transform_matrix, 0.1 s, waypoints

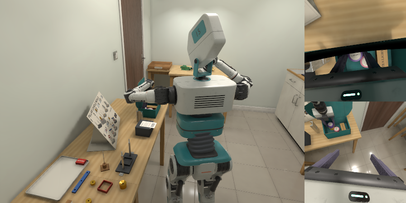R 513 -111 293, 40 40 -82, 71 -71 0, 128. L 557 312 49, 7 20 -98, 94 -35 0, 63. Base. Camera -926 415 810, 90 -11 -42, -12 -99 -1
right matrix: 0.582 0.706 0.404 0.513 0.580 -0.708 0.403 -0.111 0.570 -0.001 -0.821 0.293; gripper: 0.128
left matrix: 0.341 0.937 0.072 0.557 0.917 -0.348 0.197 0.312 0.209 -0.001 -0.978 0.049; gripper: 0.063
base: 0.000 0.000 0.000

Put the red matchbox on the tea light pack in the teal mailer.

right matrix: 0.576 0.707 0.411 0.513 0.583 -0.707 0.399 -0.112 0.573 0.010 -0.820 0.293
left matrix: 0.345 0.936 0.069 0.555 0.916 -0.352 0.192 0.309 0.204 -0.003 -0.979 0.072
